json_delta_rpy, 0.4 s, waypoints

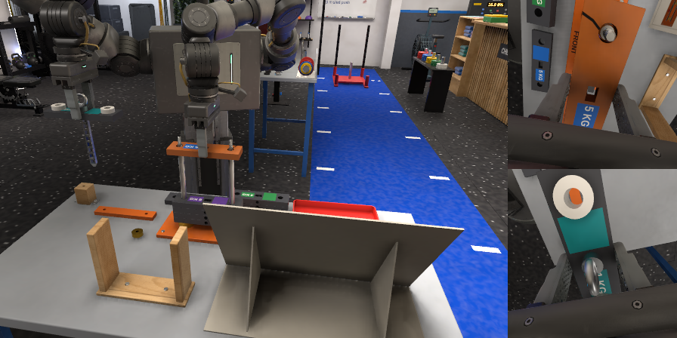R 426 -336 327, 0 0 -100, 93 -36 0, 50. L 524 -48 248, 0 0 -100, 93 -36 0, 50. Base. Camera 1349 -108 591, -88 19 -44, 21 98 1

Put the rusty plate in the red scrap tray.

{"right": {"position": {"x": -2.2, "y": 1.1, "z": 4.4}, "rotation": {"roll": -0.1, "pitch": -0.2, "yaw": 0.0}, "grip": 0.36}, "left": {"position": {"x": -11.1, "y": 30.9, "z": 85.6}, "rotation": {"roll": -1.1, "pitch": -2.0, "yaw": 0.1}, "grip": 0.36}, "base": {"forward": 0.1, "left": 0.0, "turn_left": 0.0}}
